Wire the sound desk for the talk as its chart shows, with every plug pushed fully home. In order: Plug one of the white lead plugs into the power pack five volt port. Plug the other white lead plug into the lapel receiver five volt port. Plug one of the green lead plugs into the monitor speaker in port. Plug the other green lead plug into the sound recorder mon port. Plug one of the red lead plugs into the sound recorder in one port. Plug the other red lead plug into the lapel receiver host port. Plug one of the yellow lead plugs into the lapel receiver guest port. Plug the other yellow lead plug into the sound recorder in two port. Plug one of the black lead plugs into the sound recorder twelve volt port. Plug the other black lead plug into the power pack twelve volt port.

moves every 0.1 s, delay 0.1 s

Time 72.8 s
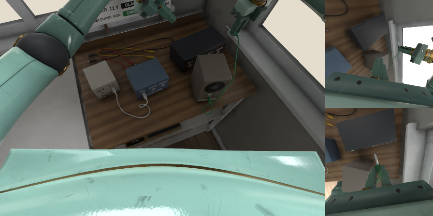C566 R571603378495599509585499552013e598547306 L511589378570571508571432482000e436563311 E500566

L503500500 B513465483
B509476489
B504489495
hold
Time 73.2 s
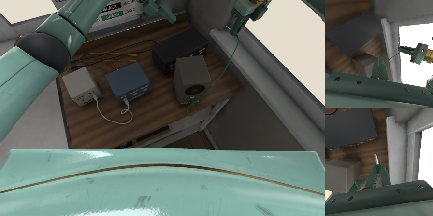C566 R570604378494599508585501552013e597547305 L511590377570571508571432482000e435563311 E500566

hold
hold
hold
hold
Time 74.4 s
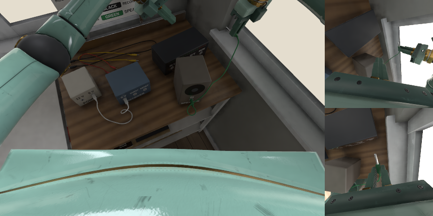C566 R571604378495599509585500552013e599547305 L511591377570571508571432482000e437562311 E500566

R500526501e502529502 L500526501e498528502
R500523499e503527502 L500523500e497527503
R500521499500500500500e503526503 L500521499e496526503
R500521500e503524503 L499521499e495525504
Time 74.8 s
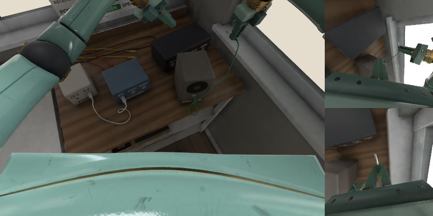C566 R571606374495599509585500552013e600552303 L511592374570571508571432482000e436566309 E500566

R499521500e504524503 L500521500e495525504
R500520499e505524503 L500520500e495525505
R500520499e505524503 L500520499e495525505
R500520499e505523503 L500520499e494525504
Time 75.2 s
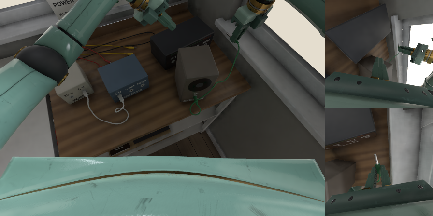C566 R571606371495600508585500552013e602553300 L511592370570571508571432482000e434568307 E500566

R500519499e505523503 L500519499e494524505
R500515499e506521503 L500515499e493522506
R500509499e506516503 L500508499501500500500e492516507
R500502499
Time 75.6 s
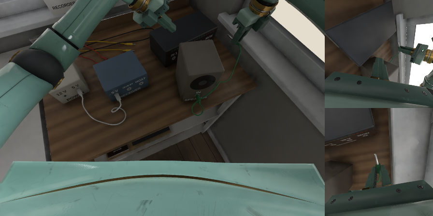C566 R570604367495599508585500552013e604552297 L511591367570571508571432482000e432567305 E500566

hold
R500498499
hold
hold
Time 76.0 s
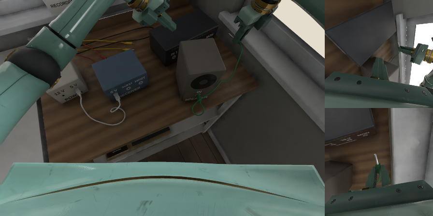C566 R570603367494599508585500552013e605553298 L511589366570571508571432482000e430568306 E500566

R496493502 L508502504
R491484503 L516504507499498501500
R486476506 L517506509498493504500
R483472508500499500500 L514507509497488507500
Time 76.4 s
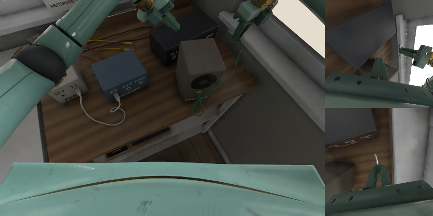C566 R568599368495599508585500552013e604551299 L515591368569572509572433484000e434567307 E500566

R481472509501498500500 L513507509497486508500
R481476509 L513508508497485508500
R486487508 L512510508498484507500
R490498506 L511512508499484507500
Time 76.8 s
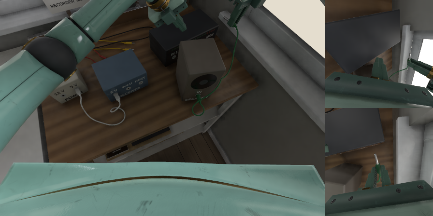C566 R561588372494599509584500554013e598545304 L521594372558580518581441503000e442563309 E500566

R495502504 L509513507499485506500
R498501501 L507513505499487505500
L504515503500491504500
L502515501500495502500
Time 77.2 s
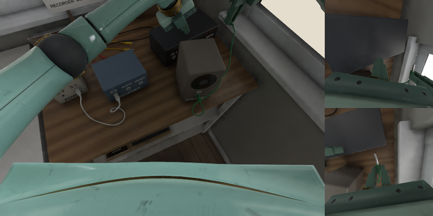C566 R559588373494599509584500553013e595545305 L524600375546584527583448520000e448561309 E500566

L501510500
hold
hold
hold
R500507500
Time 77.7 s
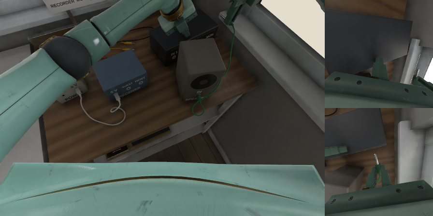C566 R559588373494599509584500553013e595545305 L525603376545585528583449523000e450562308 E500566

R500515500
R500523501
R501527501
R501532501
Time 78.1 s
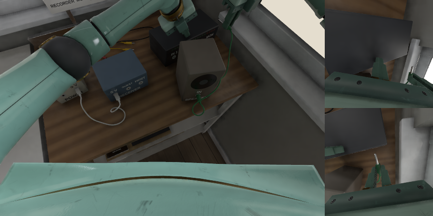C566 R559594374494599509584500554013e595548305 L525603376545585528583449523000e450562308 E500566

R501533501500500500500
R500534501 L500504499
R500532501 L500505500
R500527501 L500507500
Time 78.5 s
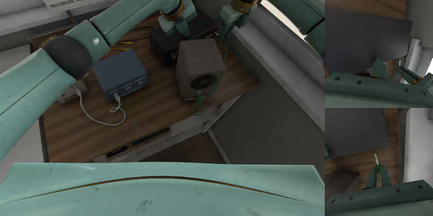C566 R559608374494599508584500554013e593555304 L525603376545585528583449523000e450562308 E500566

R500522502 L500508500
R498516503 L500510500
R498510504 L500511500
R499505503
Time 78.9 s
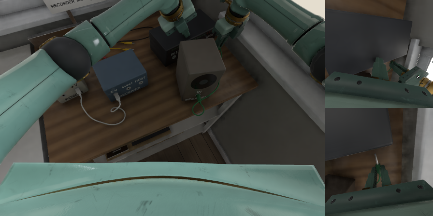C566 R558618375494599509584500554013e589559304 L525603376545584529583448522000e450563309 E500566

hold
hold
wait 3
R501501502
hold
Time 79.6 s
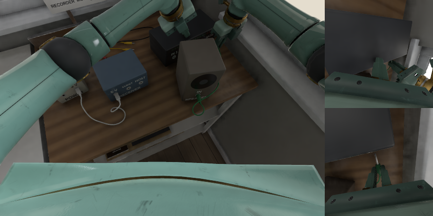C566 R558619376494599509584500554013e589560305 L525603376546584529582448522000e450563309 E500566

R500501502
hold
R500500501
R500500501
R499500503
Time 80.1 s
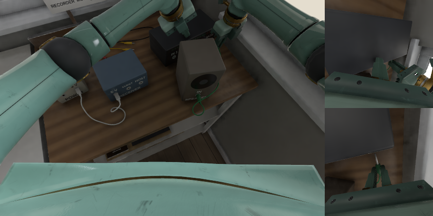C566 R558619376494599509584500554013e589560305 L525603376546584529582448522000e450563309 E500566

R497500506
R495500508
R495501509
R494501510
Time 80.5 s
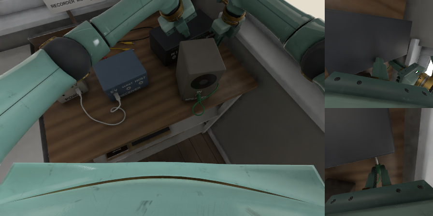C566 R557619378494599508584500554013e585559307 L525603376545584529582448522000e450563309 E500566

R495501510
R497501505
R497500506
R496500507
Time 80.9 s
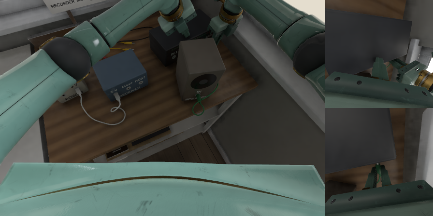C566 R556619380495600508584500554013e581558308 L525603376545584529583448522000e450563309 E500566

R496500508
R496500507
R496501507
hold
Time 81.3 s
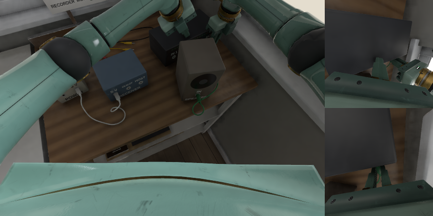C566 R555619382495600507584500554013e578557309 L525603377545584529583448522000e450563309 E500566

R496501507
R496501507
R496501507
R496501507
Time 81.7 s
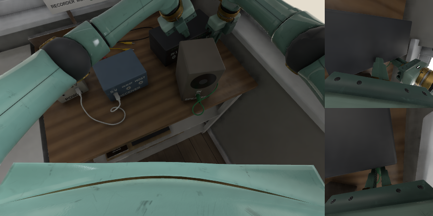C566 R555619382495600507584500554013e577557310 L525603377545584529583448522000e450563309 E500566

hold
R496501508502500501500
hold
hold
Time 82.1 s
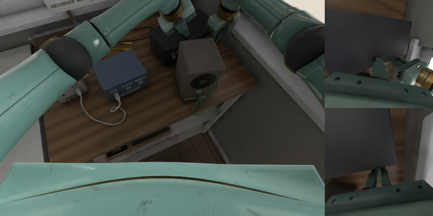C566 R554619382496600507584500554013e575556310 L525603377545584529582448522000e450563309 E500566

R496501506
hold
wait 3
R496501506
R496501507
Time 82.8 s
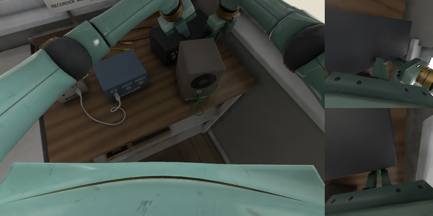C566 R554619383496600507584500554013e575556310 L525603377545584529582448522000e450563309 E500566

R495501507
R496501507
R496501506
R496501506
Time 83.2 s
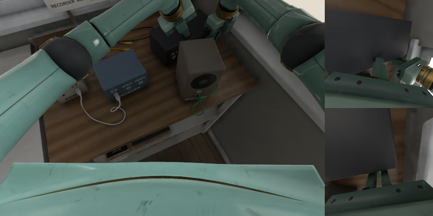C566 R554619383496600507584500554013e573556311 L525603376545584529582448522000e450563309 E500566

R496501507
R496501507
R496501507
hold
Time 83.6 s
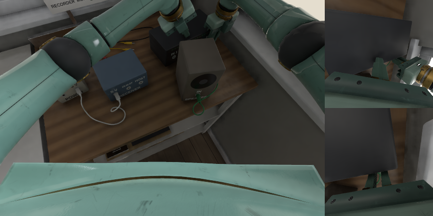C566 R554619384496600507584500554013e572555311 L525603377545584529582448522000e450563309 E500566

R496501506
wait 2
R497501505
R496501506
R496501507
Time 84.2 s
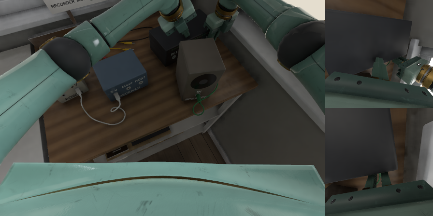C566 R553619384496600507584500554013e572555311 L525603376545584529582448522000e450563309 E500566

R495501507
R495501508
hold
hold
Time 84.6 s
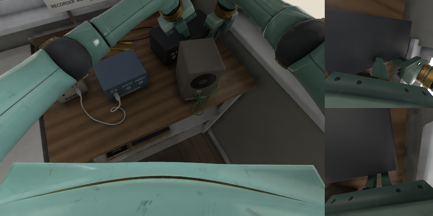C566 R553619385496600506584500554013e569554312 L524603377545584529583448522000e450563309 E500566

hold
R498501502
R500500498502501502513
R500500497 L500511499
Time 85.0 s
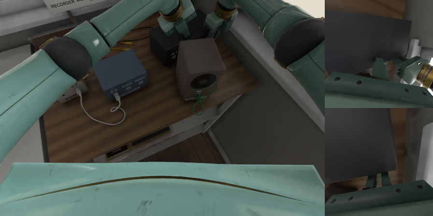C566 R553619384496600507584500554018e573555310 L525603376545584529582448522000e450563309 E500566

R501500498501500501500
hold
hold
hold
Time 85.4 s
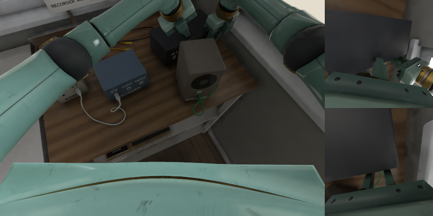C566 R553618383495599509584500554026e576556309 L525603376546584529582448522000e450563309 E500566

hold
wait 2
R501501500
hold
hold
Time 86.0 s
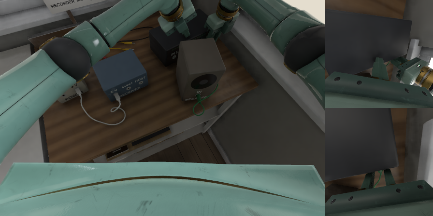C566 R553619383494599509584500554026e576556309 L525603376546584529582448522000e450563309 E500566

hold
R499491498500500500503 L497501499500502502500
R496481495499500502530 L491491499501505504510
R486474488497500506500 L477483498504513508508
R473475481494500510506 L465481497507521512500
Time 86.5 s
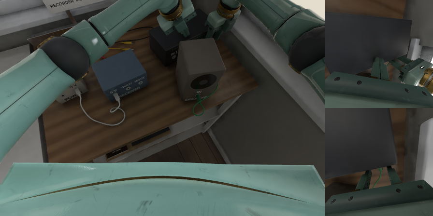C566 R552614381492599508584502554056e580555308 L522601375544586528585451517010e446561309 E500566

R463482477493499512500 L456485497508527514505
R462491478493499512500 L453491497508529514510
R471501483495500508500 L452495497507529514500
R481507489497500504500 L452496497507529514505
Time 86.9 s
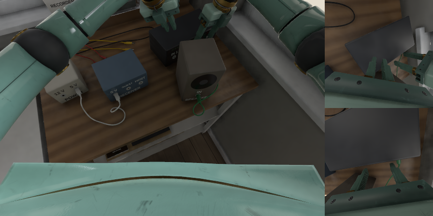C566 R539608374478598500582518554062e581556308 L507596375538590524592466483016e437559310 E500566

R489507497499500502500 L452497497506530513500
R492503504 L451499497505531513505
R494500507500501500500 L452500497504530512500
R495500506 L451500497504530512505
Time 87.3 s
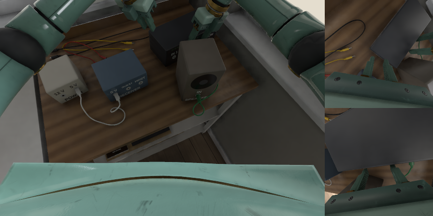C566 R534610372475597498582522553062e577557308 L484595373528594517578488439026e423558309 E500566

R492499508501502501500 L451502498503531512500
R490499510501503501500 L450504498502531512500
R488499512501503501500 L451507498501531511500
R487498513502503501500 L452510498501531510500
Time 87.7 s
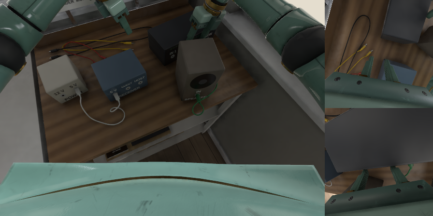C566 R533610374476597497583522552062e574557310 L466595373520597512550501413031e416557307 E500566

R487498512 L453515499500531509500
R489499511502502502500 L455521499499531509500
R490500511502502502500 L461528499499531509500
L468534499498531508500
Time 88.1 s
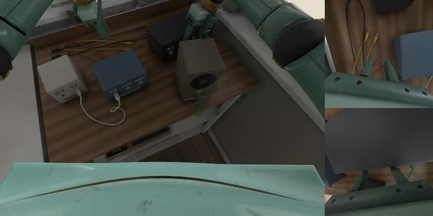C566 R530610377476597497584522549062e568554311 L447601372511599506506505400031e410558305 E500566

R494499506 L477538499498530507500
R499498501 L486538499498527506500
R500496498 L494531499499518505500
R502497496 L498524500499509503500
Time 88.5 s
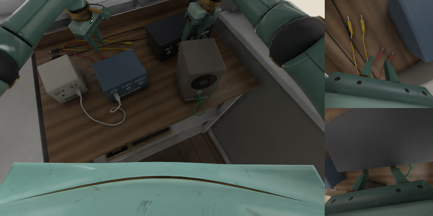C566 R529610378475597498584523549062e567554311 L437616371502600500464501407031e411563303 E500566

R502497496 L500513500
hold
hold
hold
